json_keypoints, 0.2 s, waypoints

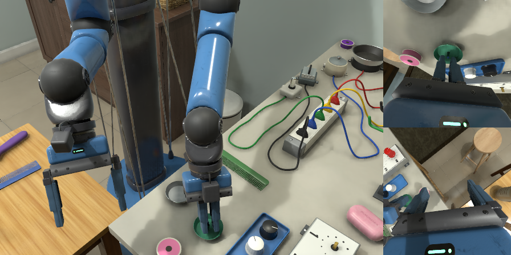R 421 -414 981, 55 -23 -80, -35 -94 3, 94. L 503 -206 832, 37 -20 -91, 47 88 0, 14. Camera 800 -508 1479, -58 48 -66, 64 77 1
{"right": {"points": [355.3, -385.8, 1077.3, 440.9, -360.1, 979.1, 401.3, -466.9, 982.7]}, "left": {"points": [458.6, -181.7, 940.2, 511.2, -191.1, 831.5, 495.2, -220.7, 831.5]}}

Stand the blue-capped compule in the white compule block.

{"right": {"points": [355.2, -385.7, 1077.4, 440.8, -360.0, 979.2, 401.2, -466.8, 982.8]}, "left": {"points": [458.0, -181.1, 940.0, 509.9, -191.7, 831.2, 495.3, -218.7, 831.2]}}
